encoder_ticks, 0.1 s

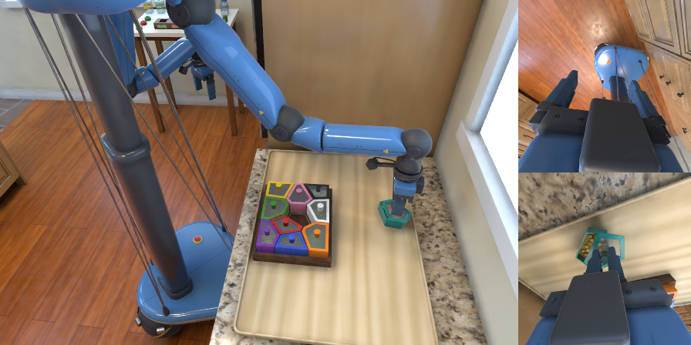R joints 59 33 65 0 -98 -5, 361 -684 84, 0 0 -100, -81 -59 0, 16. L joints 0 -20 131 0 -111 0, 300 215 87, 0 0 -100, 0 -100 0, 94. Torso joints 831. Base. Camera -344 -1044 882, 43 61 -67, 79 -61 -5
2720,2420,2791,2050,933,1987,16,2048,1819,3539,2048,787,2047,94,831,0,0,2048

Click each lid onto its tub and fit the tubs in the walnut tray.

2697,2408,2796,2051,941,2010,0,2049,1819,3539,2048,787,2047,94,831,0,0,2048
